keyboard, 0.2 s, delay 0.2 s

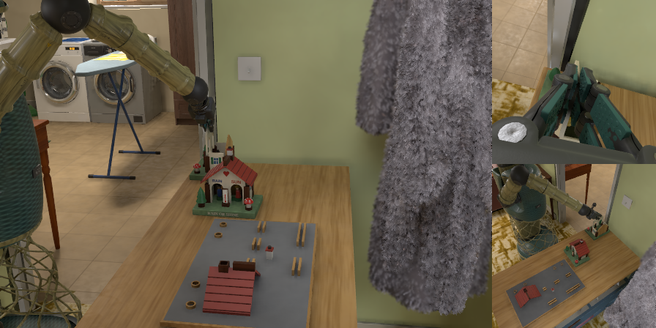R -140 488 1836, 12 67 74, 99 0 -16, 5. Camera 1469, -1 33 94, 100 2 0

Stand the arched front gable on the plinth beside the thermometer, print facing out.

> f10 x5
